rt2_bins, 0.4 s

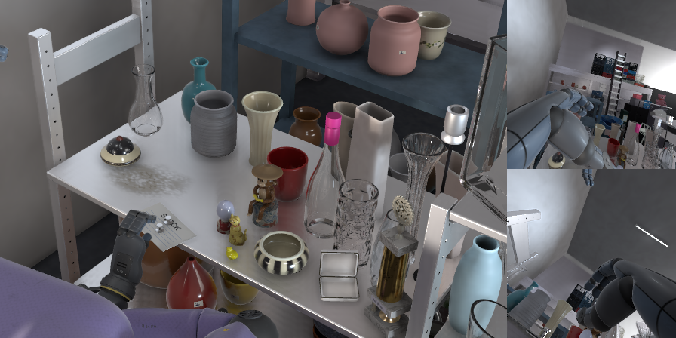R 469 -25 64, 99 -2 -11, 11 1 99, 28, tips 17 18 106, 26 62 107, 7 62 107. L 367 206 384, 29 -86 -43, -92 -13 -37, 83, tips 17 11 104, 26 -92 107, 7 -92 107. Camera -576 -705 1088, 75 33 -58, 42 -91 3

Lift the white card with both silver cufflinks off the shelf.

0 121 130 91 126 107 153 180 128 130 128 128 128 128 128 128 128 128 128 128 128 128 128 0 128 128 128 128 128 128 128 128 128
